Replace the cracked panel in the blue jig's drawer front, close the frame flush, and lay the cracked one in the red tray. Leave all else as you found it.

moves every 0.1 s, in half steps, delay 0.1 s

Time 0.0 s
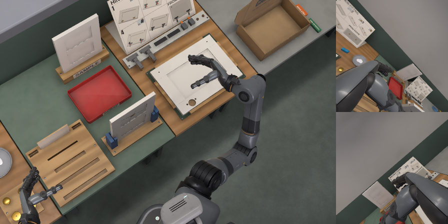C569 R561874433404527493496509600096t517487622i529606624m506607625r482607621e621940373 L436870327560521577578463449096t517513622i529394624m506393625r482393621e449919223

hold
B504500495
B514500481
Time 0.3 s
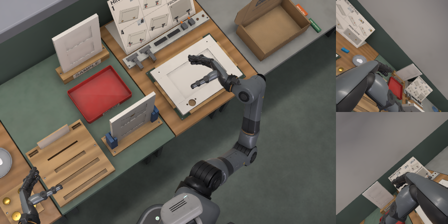C569 R561874433404527494496509600096t517487622i529606624m506607625r482607621e621940373 L436870327560521577578463449096t517513622i529394624m506393625r482393621e448919223

R499500502 B527499462
L494504510 B538498446
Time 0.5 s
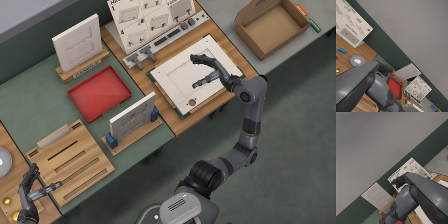C569 R565874434404526499501508600096t517487622i529606624m506607625r482607621e621940373 L435869335564521574575463445096t517513622i529394624m506393625r482393621e441919232

R496504507 B544497439
B544497440
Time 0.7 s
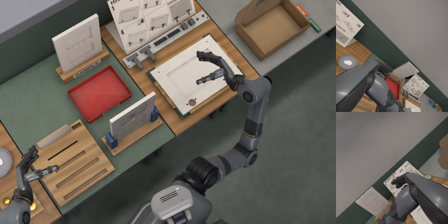C569 R570874439404527508511509599096t517487622i529606624m506607625r482607621e621940371 L431870354571521567569463438096t517513622i529394624m506393625r482393621e428919249

B540498447
B532499459
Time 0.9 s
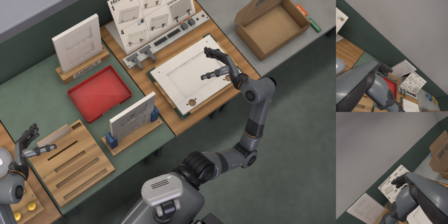C569 R576874443405527516519509598096t517487622i529606624m506607625r482607621e621940370 L430870370577521560563462432096t517513622i529394623m506393625r482393621e418919265

B520499475
R501498496 L501498494
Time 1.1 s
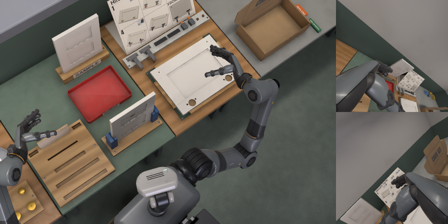C569 R579874445406527521524509597096t517487622i529606623m506607625r482607621e621940370 L430870379580521557560462430096t517513622i529394623m506393625r482393621e413919274

R501498496
hold
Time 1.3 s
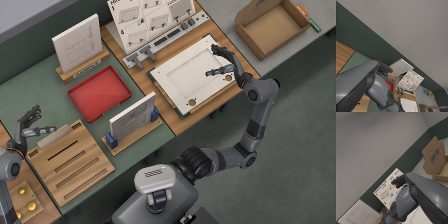C569 R579874444406527521524509597096t517487622i529606623m506607625r482607621e621940370 L430870378579521557560463430096t517513622i529394623m506393625r482393621e413919274

hold
hold
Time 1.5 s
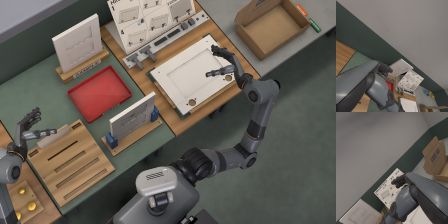C569 R579874444406527520523509597096t517487622i529606623m506607625r482607621e620940370 L430870377579521557561463430096t517513622i529394623m506393625r482393621e413919274

hold
hold
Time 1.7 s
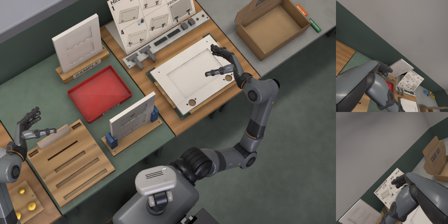C569 R579874445406527520523509597096t517487622i529606623m506607625r482607621e620940370 L430870378579521557561463430096t517513622i529394623m506393625r482393621e413919274

hold
L500500498
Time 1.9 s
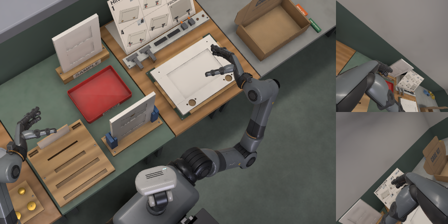C569 R579874444406527520524509597096t517487622i529606623m506607625r482607621e621940370 L430870378579521557561463430096t517513622i529394623m506393625r482393621e413919274

R500500500
R496500499t500503501i500497501m500496500r500496500 L502500501500500502500t500497501i500503501m500504500r500504500
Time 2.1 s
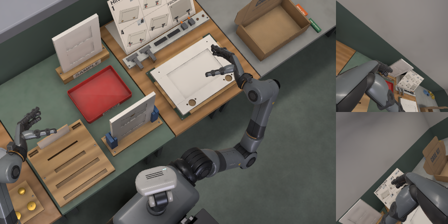C569 R579874444406527521524509597096t517487622i529606624m506607625r482607621e621940370 L430870378579521557561463430096t517513622i529394624m506393625r482393621e413919274

R486502493501494496500t500509502i499491501m500491500r501491500 L508502500499502506500t500491502i499509501m500509500r501510500
R472504486503488493500t500511502i499489501m500488500r501488500 L516508500498504511500t500489501i499511501m500512500r501512500
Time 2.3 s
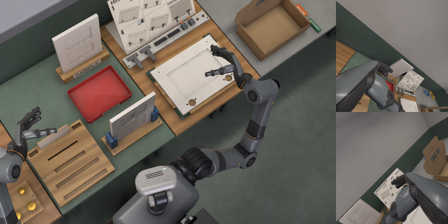C569 R577875443406528518521508597091t517493623i528599625m506601625r483600621e621940370 L431870378579524556561464429091t517507623i528401625m506399625r483400621e413919274

R456506480505484488500t500510501i499488500m500488500r501489500 L527514502500504518500t500490501i499512500m500512500r501512500
R443508475507480486500t500511500i499489500m500488500r501488500 L535518502500506525500t500489500i499511500m500512500r501512500
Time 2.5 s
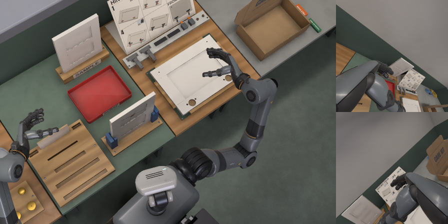C569 R573875441406531514517506598080t517498624i528594625m506595625r483595621e620940371 L434872378578528555562468428080t517502624i528406625m506405625r483405621e413918274

R433510469507474484500t500510500i499488500m500488500r501488500 L542520502498506527500t500488500i499512500m500512500r501512500
R428510466508472482500t500509500i499488500m500488500r501488500 L546522504499508529500t500489500i499512500m500512500r501512500
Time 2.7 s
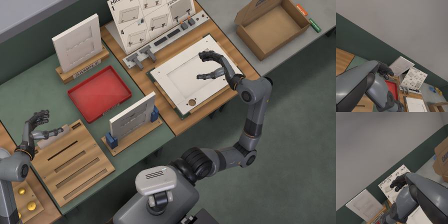C569 R566876438407537506508502600066t517504624i527587625m506588625r484587621e620939373 L438874378576536553563474427066t517495624i527413625m506412625r484413621e413917274

R426510464508472480500t500510500i499489500m500488500r501488500 L548522503500508533500t500489500i499511500m500512500r501512500
R426510466508472480500t500509500i500495500m500495500r500495500 L548522501500508533500t500490500i499512500m500512500r501512500
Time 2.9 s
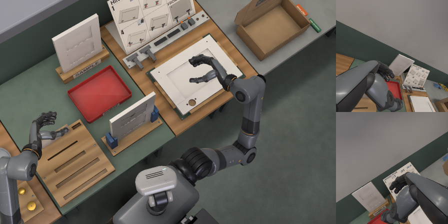C569 R556878433411546496494498600051t517511624i526578625m506579625r485578621e620938375 L445878378572548550564484425049t517488624i526422625m506421625r485422621e412916274

R424510465508472482500t500509500i500496500m500495500r500495500 L548522501499508531500t500490500i500505500m500505500r500505500
R426510464508472482500t500503499i500495499r500498500 L548524503499508531500t500492500i500505500m500505500r500505500
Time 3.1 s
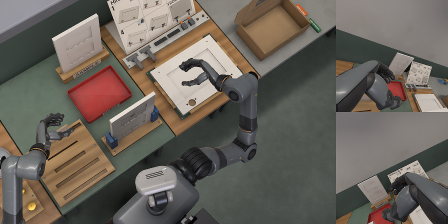C569 R549879429414550490486496599046t517515624i526577625m506578625r485578621e620936378 L449880378568554549563489423040t517483624i526427625m506426625r485426621e412914274

R426510466508472482500t500499500i500499500m500499500r500499500 L548522503499508531500t500497499i500504499
R426510466508472482500t500500499i500499500m500499500r500499500 L546522504499508531500t500501500i500501500m500501500r500501500
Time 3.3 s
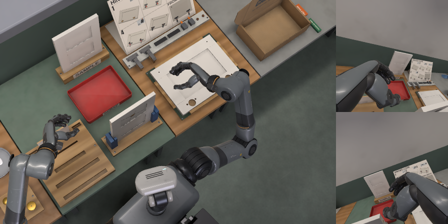C569 R539881424421559481472494596044t517515624i526575624m506576625r485576621e620933382 L455884379561564546561498421034t517479623i526429624m506428625r485428621e411912275

R426510464506472482500t500512498i500495499m500496499 L542520502498508527500t500499500i500501500m500501500r500501500
R424512465506472482500t500503500i500501500m500499500 L535516500499506523500t501487498i499506499m500504499
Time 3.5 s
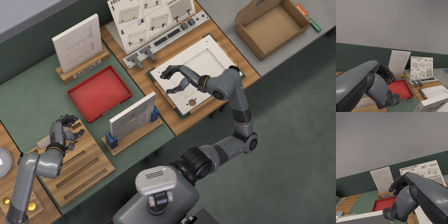C569 R533882421426563476464494593040t517518623i526574624m506575624r485576621e620928386 L458886379557569544559503420036t517480624i526429625m506428625r485428621e411910277

R424512465508472482500i500501500 L525512500500504516500t500497500i500501500m500501500
R428510466508474484500 L515508501500502510500i500499500
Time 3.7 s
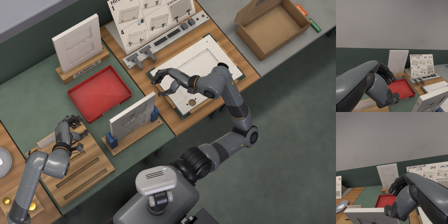C569 R525883417434569470454495589038t517520623i526574624m506574624r485576621e619923391 L461887379553573544558507419025t518473623i525432624m506430624r485429621e411908278

R435508468507476486500m500501500 L506504501
R442508473505480486500
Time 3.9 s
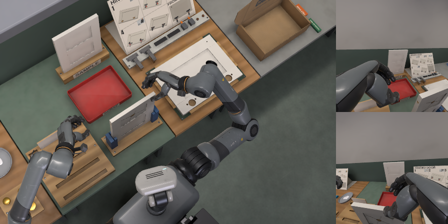C569 R516885413443575465444496583040t517519624i526575624m506575625r485576621e618917396 L462888379551574544557508419031t517477624i526429624m506429625r485429621e410908278

R459506481504486491500
R474504488503490495500
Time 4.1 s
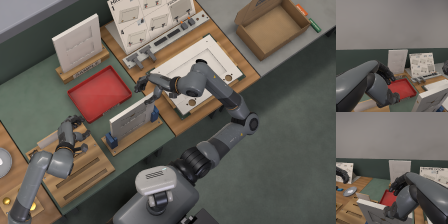C569 R512886411448577464440496580040t517519624i526575624m506575624r485576621e617912399 L462888379551574544557508419031t517477624i526429624m506429625r485429621e411908278

hold
hold
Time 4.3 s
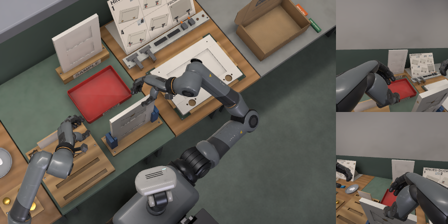C569 R511886410449578463439496579040t517519624i526575624m506575624r485576621e616910399 L462888379551574544557508419031t517477624i526429624m506429625r485429621e411908278

hold
R500500500
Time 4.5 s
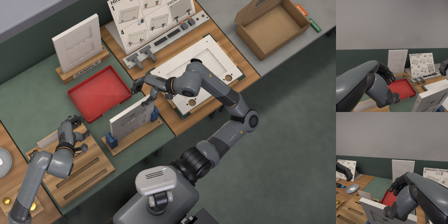C569 R511886410448577463439496579040t517519624i526575624m506575624r485576621e617910399 L462888379551574544557508418031t517477624i526429624m506429625r485429621e410908278

R498500500
R498498499
R498498499
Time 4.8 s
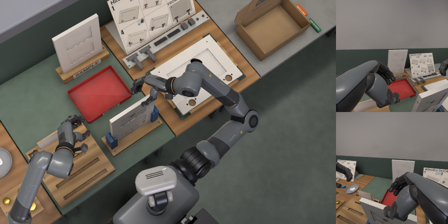C569 R511886410448577463439496579040t517519624i526575624m506575624r485576621e616910399 L462888379551574544557508418031t517477624i526429624m506429625r485429621e411908278

hold
hold
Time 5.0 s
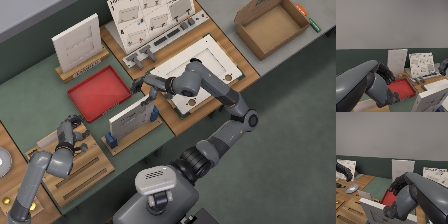C569 R511886410448577464439496579040t517519624i526575624m506575624r485576621e616910400 L462888379551574544557508418031t517477624i526429624m506429625r485429621e411908278

R498510499t500501500m500499500r500498500
R493522496t500505500i500496500m500495500r500495500e508504490
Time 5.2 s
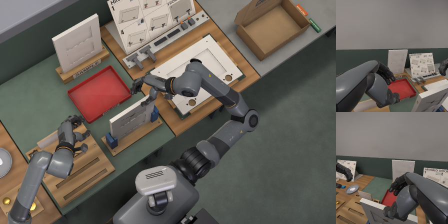C569 R511886410448577464439496579040t517519624i526575624m506575624r485575621e617911399 L462888379551574544557508418031t517477624i526429624m506429625r485429621e411908278

R488536493r500495500e507510488
R483548490t500505500i500496500m500495500r500495500
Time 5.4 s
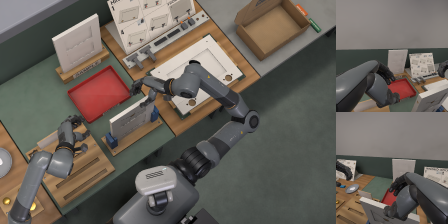C569 R509890409448577463439496579033t517522624i526572624m506572625r485572621e618911398 L462888379551574544557508418031t517477624i526429624m506429625r485429621e411908278

R483552488t500504500i500496500m500495500r500494500
R483550490t500504500i500496500m500495500r500495500
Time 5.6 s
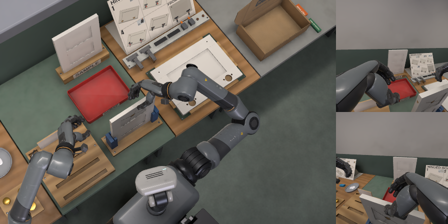C569 R507896408448577464439496579029t517524624i526570624m506569625r485569621e618914397 L462888379551574544557508418031t517477624i526429624m506429625r485429621e410908278

R488538491t500504500i500496500m500495500r500494500
R492524494t500504500i500496500m500495500r500494500
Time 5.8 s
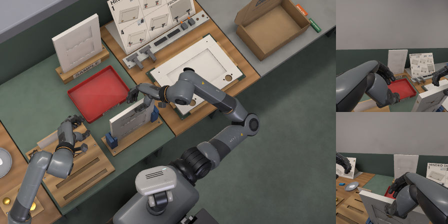C569 R506901407448577464439496579024t517526624i525568624m506566625r486565621e619916395 L462888379551574544557508418031t517477624i526429624m506429625r485429621e410908278

R496512499t500504500i500496500m500495500r501494500
Rt500505500i500496500m500495500r501494500
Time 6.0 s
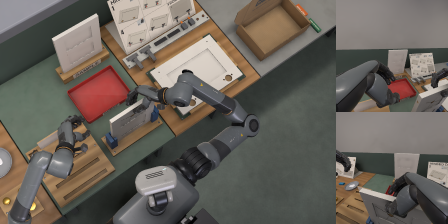C569 R505902407448577464439496579018t517529624i525565624m506562625r486561621e619916395 L462888379551574544557508418031t517477624i526429624m506429625r485429621e410908278

R500500500t500505500i500496500m500495500r501494500
Rt500505500i500496500m500495500r501494500
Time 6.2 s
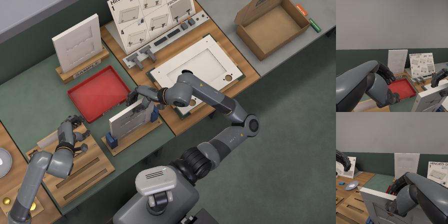C569 R505902407448577464439496579014t517531624i525563624m506560625r486558621e619916395 L462888379551574544557508418031t517477624i526429624m506429625r485429621e410908278

Rt499500500i500496500m500495500r500499499
Rt500500499i500496500m500500499r500500499
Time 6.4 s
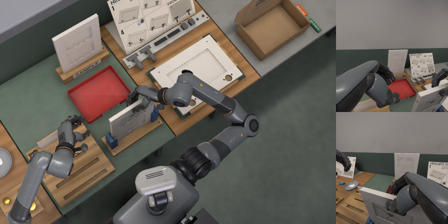C569 R505902407448577464439496579012t517531624i525561625m506558625r487557622e619916395 L462888379551574544557508418031t517477624i526429624m506429625r485429621e410908278

Ri500495500m500501499
Ri500495500
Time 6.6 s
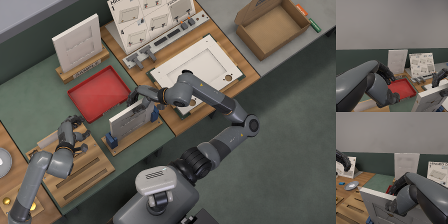C569 R505902407448577464439496579013t517529624i525559625m506559624r487557621e619916395 L462888379551574544557508418031t517477624i526429624m506429625r485429621e410908278

Rt501516496i500494498m500495499r500498499
Rt503530489i499488494m500491497r500497499
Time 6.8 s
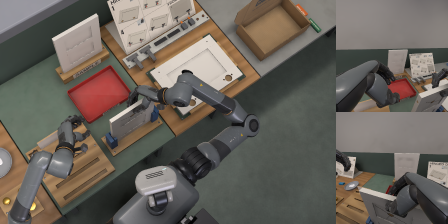C569 R505902407448577464439496579011t517531624i524558625m506558624r487557621e619916395 L462888379551574544557508418031t517477624i526429624m506429625r485429621e410908278

Rt505539482i499482490m500488495r500495498
Rt505536483i498480491
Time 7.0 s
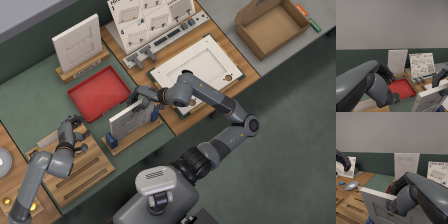C569 R505902407448578464439496579009t517533623i525559624m506558624r487557621e619916395 L462888379551574544557508418031t517477624i526429624m506429625r485429621e410908278

R500498500i498480491
R500488500
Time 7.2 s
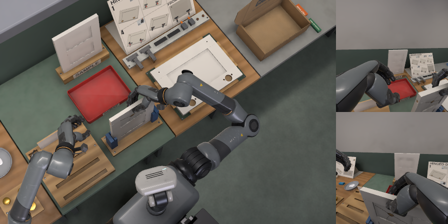C569 R505902407448578464439496579009t517533623i525559625m506558625r487557621e619916395 L462888379551574544557508418031t517477624i526429624m506429625r485429621e410908278

R500474500
R500462500
